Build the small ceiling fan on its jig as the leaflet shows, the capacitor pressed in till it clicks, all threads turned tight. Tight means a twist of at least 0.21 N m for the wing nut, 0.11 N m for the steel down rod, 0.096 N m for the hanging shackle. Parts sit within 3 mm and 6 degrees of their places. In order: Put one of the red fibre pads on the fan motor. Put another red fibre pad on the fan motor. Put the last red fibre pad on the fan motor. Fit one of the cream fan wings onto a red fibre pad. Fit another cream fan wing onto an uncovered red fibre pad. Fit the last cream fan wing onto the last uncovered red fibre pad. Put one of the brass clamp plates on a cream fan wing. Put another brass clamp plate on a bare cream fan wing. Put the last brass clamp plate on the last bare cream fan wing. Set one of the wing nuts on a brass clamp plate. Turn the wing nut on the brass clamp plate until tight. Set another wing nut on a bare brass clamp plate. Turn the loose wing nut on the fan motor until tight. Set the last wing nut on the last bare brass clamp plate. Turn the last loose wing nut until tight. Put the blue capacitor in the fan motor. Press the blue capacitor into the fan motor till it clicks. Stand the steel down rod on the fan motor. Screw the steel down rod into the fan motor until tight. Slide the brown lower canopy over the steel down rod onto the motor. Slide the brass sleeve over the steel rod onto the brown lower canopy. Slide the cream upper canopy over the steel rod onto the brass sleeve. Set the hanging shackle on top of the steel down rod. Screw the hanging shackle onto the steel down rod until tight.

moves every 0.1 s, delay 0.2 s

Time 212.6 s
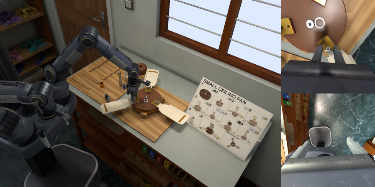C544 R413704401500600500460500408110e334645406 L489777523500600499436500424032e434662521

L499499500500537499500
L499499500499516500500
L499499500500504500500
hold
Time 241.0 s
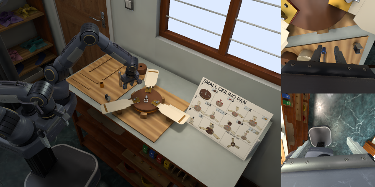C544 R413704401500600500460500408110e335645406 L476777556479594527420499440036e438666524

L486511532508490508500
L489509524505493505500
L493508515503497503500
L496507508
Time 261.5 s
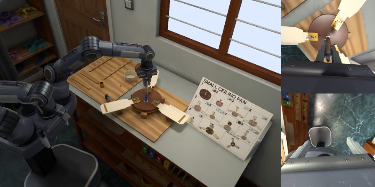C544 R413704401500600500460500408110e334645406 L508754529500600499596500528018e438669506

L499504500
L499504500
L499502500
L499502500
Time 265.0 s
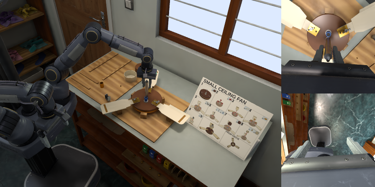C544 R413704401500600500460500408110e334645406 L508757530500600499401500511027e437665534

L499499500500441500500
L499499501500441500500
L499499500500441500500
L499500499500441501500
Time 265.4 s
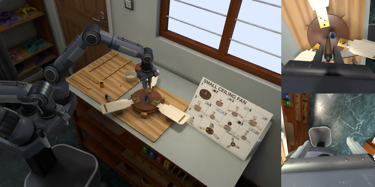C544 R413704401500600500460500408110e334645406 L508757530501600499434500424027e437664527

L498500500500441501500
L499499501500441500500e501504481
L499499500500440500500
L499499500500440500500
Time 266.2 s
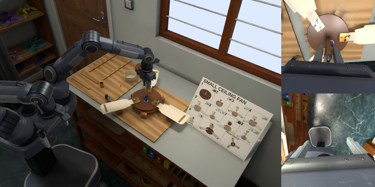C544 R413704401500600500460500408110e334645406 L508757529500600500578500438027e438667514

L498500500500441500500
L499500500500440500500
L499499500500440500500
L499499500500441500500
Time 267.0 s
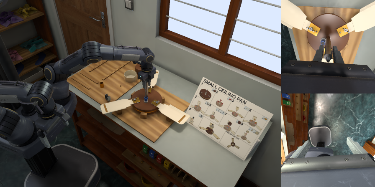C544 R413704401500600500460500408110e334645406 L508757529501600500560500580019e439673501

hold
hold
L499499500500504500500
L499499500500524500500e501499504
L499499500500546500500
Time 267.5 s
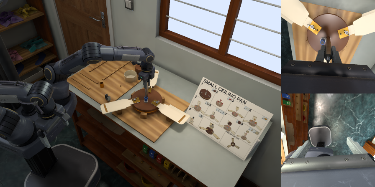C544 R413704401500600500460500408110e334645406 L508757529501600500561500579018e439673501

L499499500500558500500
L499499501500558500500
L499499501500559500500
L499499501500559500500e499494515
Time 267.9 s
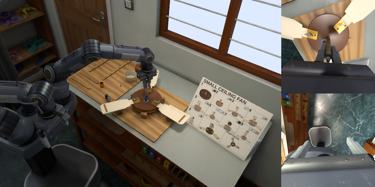C544 R413704401500600500460500408110e334645406 L508757529500600499598500517018e438670507

L499499500500560499500
L499499500500559499500
L499499500500560499500
L499499500500560499500
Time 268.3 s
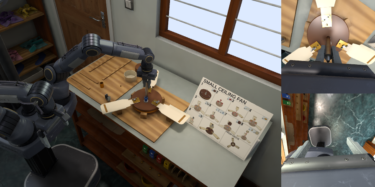C544 R413704401500600500460500408110e334645406 L508757529500600499578499438018e438667513

L499499500500560499500e499496515
L499499500500560499500
L499499500500559499500
L499499500500559499500
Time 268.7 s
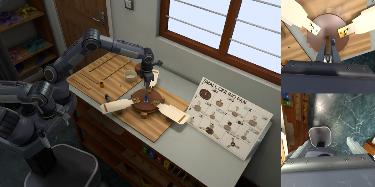C544 R413704401500600500460500408110e334645406 L508757529500600500504500400018e437665520

L499499500499559499500
L499499500499559499500
L499499500499560499500e500500513
L499499500499559499500
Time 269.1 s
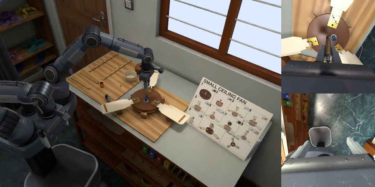C544 R413704401500600500460500408110e334645406 L508757529500600500434500425018e437664528

L499499500499559499500
L499498500499556499510
L499498500499535499509
L499498500499515500500
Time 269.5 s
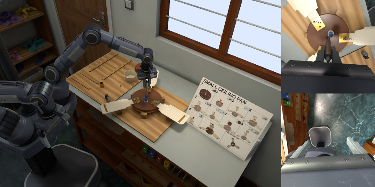C544 R413704401500600500460500408110e334645406 L508757529500600500400500500018e437665533

hold
L499500500
L499500500500500499500
hold
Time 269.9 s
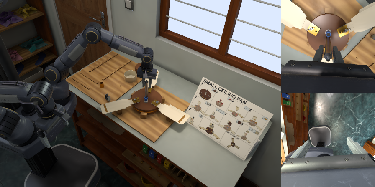C544 R413704401500600500460500408110e334645406 L508757529500600499403500522027e437665534

hold
hold
L499499500500476500500
L499499500500452500500
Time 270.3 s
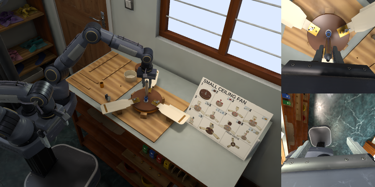C544 R413704401500600500460500408110e334645406 L508757529501600499403501523027e437664534

L499499500500441500500
L499499500499442500500
L499499500499440500500e502501482
L499499500500440501500
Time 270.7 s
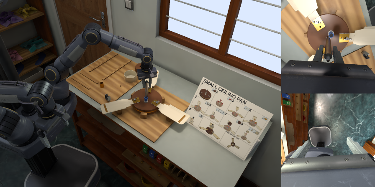C544 R413704401500600500460500408110e334645406 L508757529501600499414500450027e437664529

L499499500500439501500
L499499500500440500500
L498500501500441500500
L498500500500441500500
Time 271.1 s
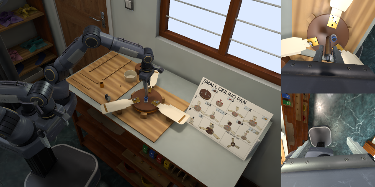C544 R413704401500600500460500408110e334645406 L508757529500600499472499404027e437665522

L499499500500441500500
L499499500500441500500e502506481
L499499500499440500500
L499499500499440500500
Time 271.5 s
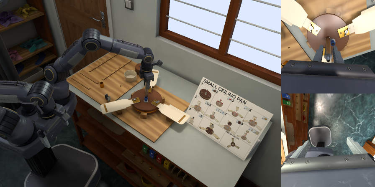C544 R413704401500600500460500408110e334645406 L508757529500600500562499422027e437666515

L499499501500440500500
L499500500500441501500e503510481
L499499500500441500500
L499499500500440500500
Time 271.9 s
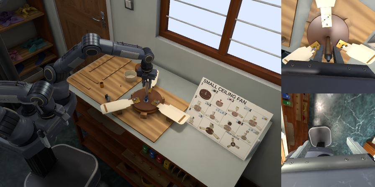C544 R413704401500600500460500408110e334645406 L508757529500600499600500496027e438669508

L499499501500441500500
L499499501500444500473
L499500500500465500500
hold
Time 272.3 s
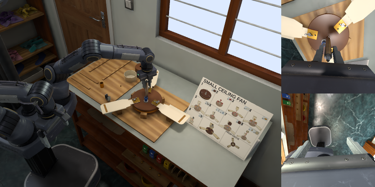C544 R413704401500600500460500408110e334645406 L508757530500600500569500572027e439673502

L499499500499498500500
hold
hold
L499499500500504500500e501502498
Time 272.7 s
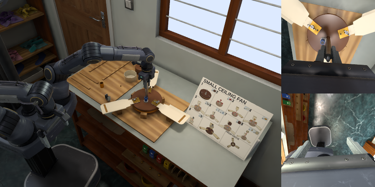C544 R413704401500600500460500408110e334645406 L508757529500600499560500580018e439673501

L499499500500524500500e500498503
L499499500500546500500
L499499501500558500500
L499499501500558499500
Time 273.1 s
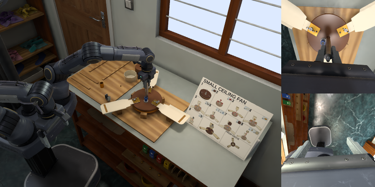C544 R413704401500600500460500408110e334645406 L508757529500600500588500547018e439672503

L499499501500559499500e498493515
L499499500500559500500
L499499500500558499500
L499499500500560499500
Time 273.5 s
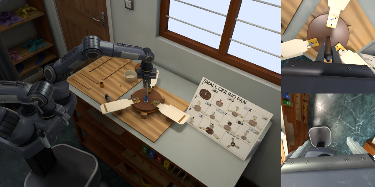C544 R413704401500600500460500408110e334645406 L508757529500600500594500465018e438669510

L499499500500559499500
L499499500500559499500
L499499500500559499500e500496515
L499499500500559499500
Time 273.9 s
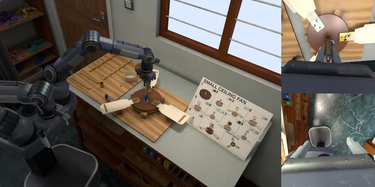C544 R413704401500600500460500408110e334645406 L508757529500600500545500410018e437666517

L499499500500559499500
L499499500499558499500
L499499500499559499500
L499499500500559499500
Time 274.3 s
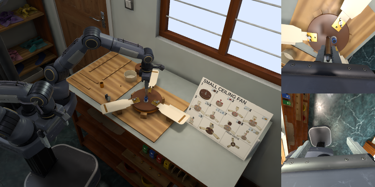C544 R413704401500600500460500408110e334645406 L508757529500600500453500412018e437665524

L499499500499560499500e500500513
L499499501499558499500
L499499500500559499500
L499499500500557499510
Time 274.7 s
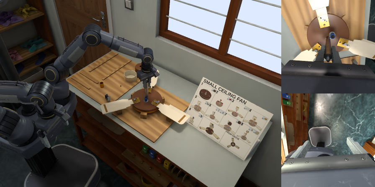C544 R413704401500600500460500408110e334645406 L508757529500600500405500467018e437664530

L499499501499536500509
L499499501499516500500
L499499500
hold
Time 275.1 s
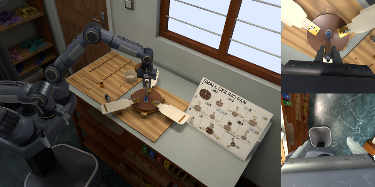C544 R413704401500600500460500408110e334645406 L508757530500600499402500522028e437665534

hold
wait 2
L499499500500476500500
L499499500500452500500
L499499500500442500500
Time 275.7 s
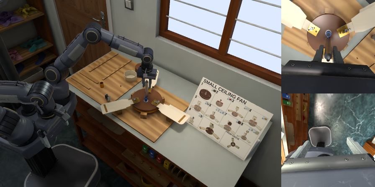C544 R413704401500600500460500408110e334645406 L508757530500600499401500510027e437665534

L499499500500440500500
L499499500500440500500e501501481
L498499500500441500500
L498499500500441501500
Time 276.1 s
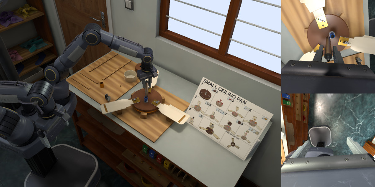C544 R413704401500600500460500408110e334645406 L508757529501600499420500440027e437664527

L499499500500441501500
L499499500500441500500
L499499500500440500500
L499499501500440500500
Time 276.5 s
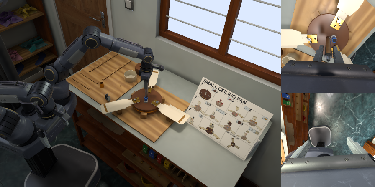C544 R413704401500600500460500408110e334645406 L508757529500600499492499400027e437665521

L499500500500441500500e503506480
L499499500500440500500
L499499500499440500500
L499499501499441500500
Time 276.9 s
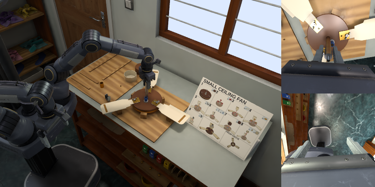C544 R413704401500600500460500408110e334645406 L508757529500600500578499437027e438667513

L499500501500441500500
L499499500500440500500e503511480
L499499499500440500500
L499499500500441500500
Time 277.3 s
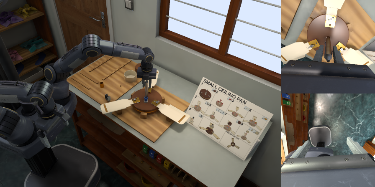C544 R413704401500600500460500408110e334645406 L508757530501600499600499508027e438670506

L499499501500444500473
L499499501500465500500
L499500500500487500500
hold
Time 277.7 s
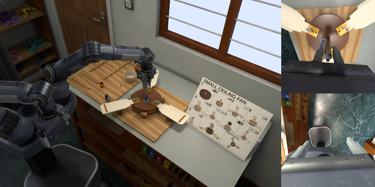C544 R413704401500600500460500408110e334645406 L508757529501600500562500579027e439673501

hold
hold
L499499501500504500500
L499499501500524500500
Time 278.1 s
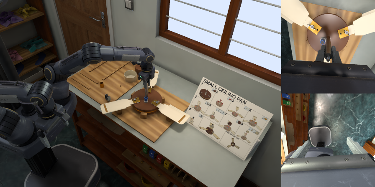C544 R413704401500600500460500408110e334645406 L508757529501600500560500580018e439673501

L499499501500546500500
L499499501500558500500e499492514
L499499501500558500500
L499499501500558500500
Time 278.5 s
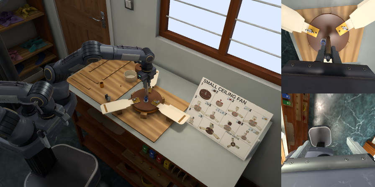C544 R413704401500600500460500408110e334645406 L508757529500600499593500537018e438671505

L499499501500560500500
L499499501500559499500
L499499501500560499500e499495515
L499499501500560499500
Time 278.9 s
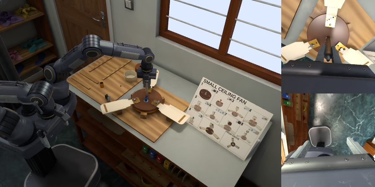C544 R413704401500600500460500408110e334645406 L508757529500600499594500465018e438667512

L499499501500559499500
L499499501500558499500
L499499500500559499500
L499499500500560499500
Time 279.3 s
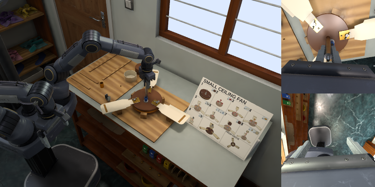C544 R413704401500600500460500408110e334645406 L508757529500600499535499406018e437665519

L499499500500560499500
L499499500499559499500e500499513
L499499500499559499500
L499499500499560499500
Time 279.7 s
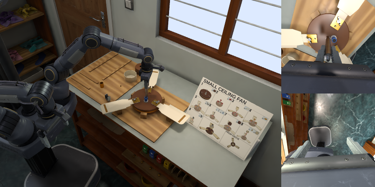C544 R413704401500600500460500408110e334645406 L508757529500600500444500417018e437665525

L499499500499560499500
L499499500499560499500
L499499500499556499510
L499499500499537499509
